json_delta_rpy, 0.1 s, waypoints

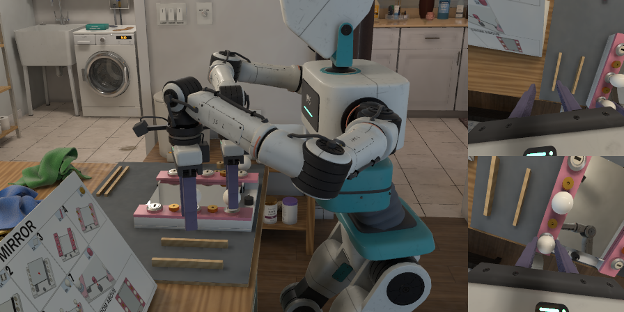R 355 98 87, 0 0 -100, 2 -100 0, 43. L 459 320 155, 0 0 -100, 13 -99 0, 54. Base. Camera 430 1302 651, -6 -94 -35, -100 7 -2

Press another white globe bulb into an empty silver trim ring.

{"right": {"position": {"x": 0.0, "y": 0.0, "z": -4.0}, "rotation": {"roll": -0.1, "pitch": 0.3, "yaw": -0.6}, "grip": 0.27}, "left": {"position": {"x": 1.2, "y": 0.1, "z": -0.2}, "rotation": {"roll": -0.1, "pitch": 0.0, "yaw": 0.1}}}
